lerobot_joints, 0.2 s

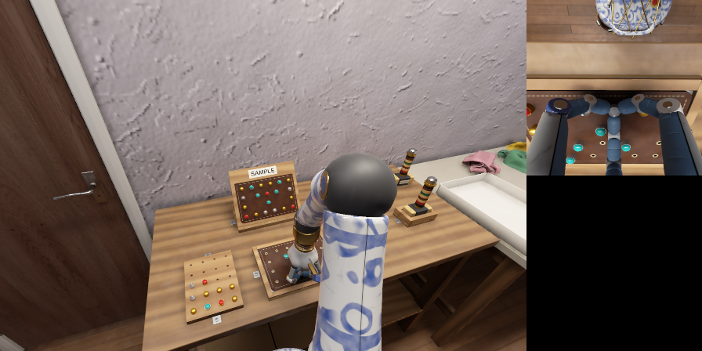R joints 27 26 7 124 -6 31 -74, 410 -132 20, -1 0 -100, 51 86 0, 13, tips 0 -15 132, 13 7 132, -12 6 132. Torso joints 537. Base. Camera 24 123 729, 78 -26 -57, -32 -95 0
{"j1.pos": 26.8, "j2.pos": 26.5, "j3.pos": 7.1, "j4.pos": 123.7, "j5.pos": -6.3, "j6.pos": 30.5, "j7.pos": -74.1, "grip.pos": 9, "thumb_x.pos": 0.0, "thumb_y.pos": -14.9, "thumb_z.pos": 131.8, "index_x.pos": 13.1, "index_y.pos": 7.0, "index_z.pos": 132.0, "middle_x.pos": -12.0, "middle_y.pos": 6.4, "middle_z.pos": 132.0, "t1.pos": 537.2, "forward.pos": 0.0, "left.pos": 0.0, "turn_left.pos": 0.0}

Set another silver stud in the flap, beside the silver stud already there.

{"j1.pos": 26.9, "j2.pos": 26.3, "j3.pos": 7.2, "j4.pos": 123.7, "j5.pos": -6.3, "j6.pos": 30.7, "j7.pos": -74.1, "grip.pos": 12, "thumb_x.pos": 0.0, "thumb_y.pos": -17.6, "thumb_z.pos": 131.8, "index_x.pos": 15.4, "index_y.pos": 8.1, "index_z.pos": 132.0, "middle_x.pos": -14.3, "middle_y.pos": 8.1, "middle_z.pos": 132.0, "t1.pos": 537.1, "forward.pos": 0.0, "left.pos": 0.1, "turn_left.pos": 0.0}
